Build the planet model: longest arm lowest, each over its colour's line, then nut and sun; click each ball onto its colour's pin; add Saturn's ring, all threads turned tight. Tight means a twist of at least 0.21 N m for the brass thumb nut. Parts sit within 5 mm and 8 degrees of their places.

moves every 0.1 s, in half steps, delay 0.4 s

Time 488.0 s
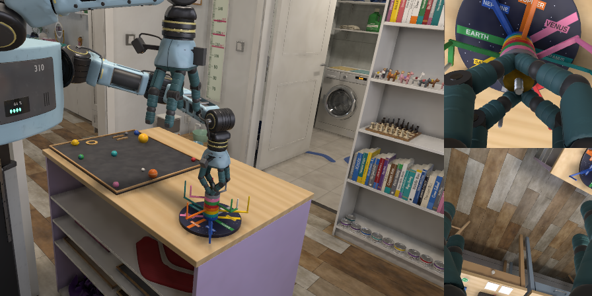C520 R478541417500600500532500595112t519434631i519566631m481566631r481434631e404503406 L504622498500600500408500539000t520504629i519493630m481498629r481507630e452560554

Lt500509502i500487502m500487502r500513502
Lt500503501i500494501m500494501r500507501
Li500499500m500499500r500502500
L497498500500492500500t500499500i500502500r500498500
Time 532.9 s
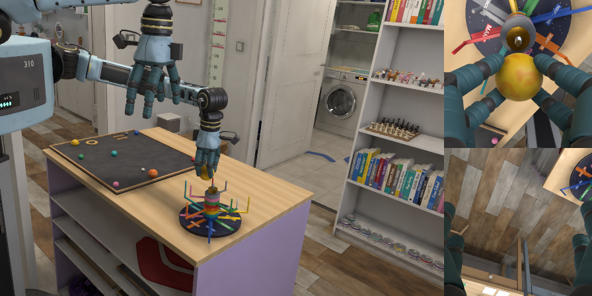C520 R467541428500600500532500595112t519434631i519566631m481566631r481434631e393503417 L498608499500600500475500403024t519521629i519480630m481482630r481520630e444556554

L510502496i502537478m502534480r502463477
L530510490i502537478m502534480r502463477
L535520490i502537478m502534480r502463477
L524528493i502537478m502534480r502463477
L508528497i502537478m502534480r502463477
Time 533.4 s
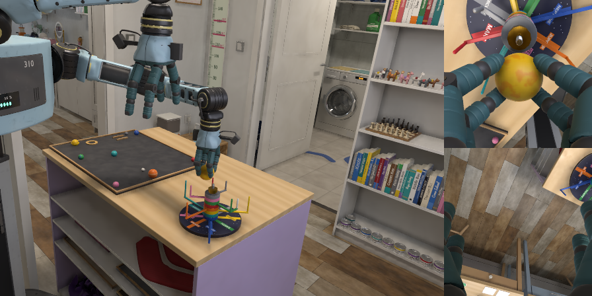C520 R467541428500600500532500595112t519434631i519566631m481566631r481434631e393503417 L498608499500600500475500403024t519521629i519480630m481482630r481520630e444556554

L500526500i502537478m502534480r502463477
L496524501i502537478m502534480r502462477
L496524501i502537478m502534480r502463477
L497528500i502537478m502535479r502462476
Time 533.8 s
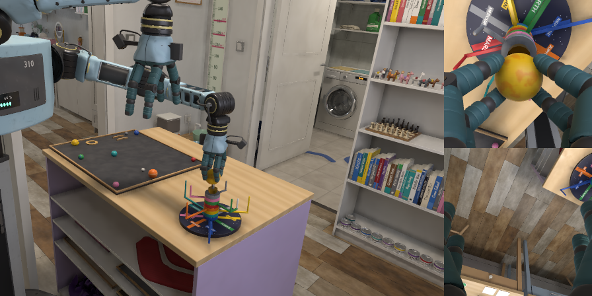C520 R467541428500600500532500595112t519434631i519566631m481566631r481434631e393503417 L503612498500600500475500403024t519521629i519480630m481482630r481520630e444556547

L497528500t500477489r500463478
L497520500
L496510501t499476489i500538477m500537477r500462477
L496502501t499475489i500540475m500538476r500460476
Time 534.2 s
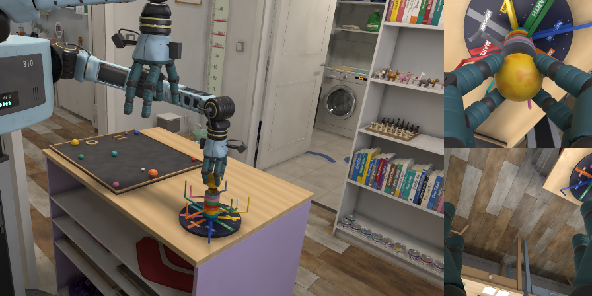C520 R466541428500600500532500595112t519434631i519566631m481566631r481434631e393503417 L503614498501600500475500403024t519521629i519480630m481482630r481520630e444557547

L496496501t499475488i500540474m500539475r500460475
L496494501
Li500540475m500538476
hold
